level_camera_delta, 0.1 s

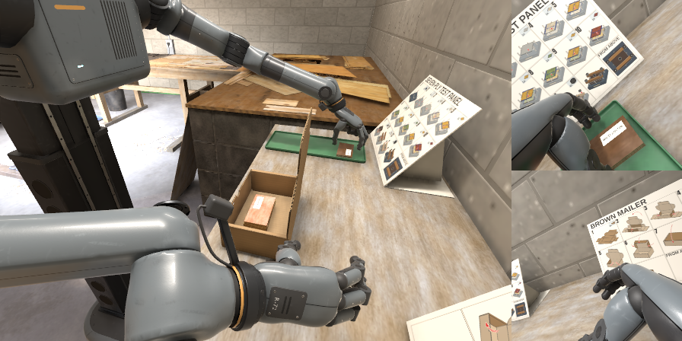R 98 300 234, 42 47 78, 88 0 -47, 70, tips 17 4 124, 28 90 125, 6 90 125, -16 90 121. L 349 412 845, 1 100 -1, -92 2 40, 73, tips 17 -2 124, 28 -92 125, 6 -91 125, -13 -40 67. Base. Camera 454, 0 53 85, 100 0 0

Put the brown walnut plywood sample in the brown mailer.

R500500500500500500499t500500500i500500500m500500500r500500500 L501520500500500500500t500500500i500500500m500500500r500500500 B500500500
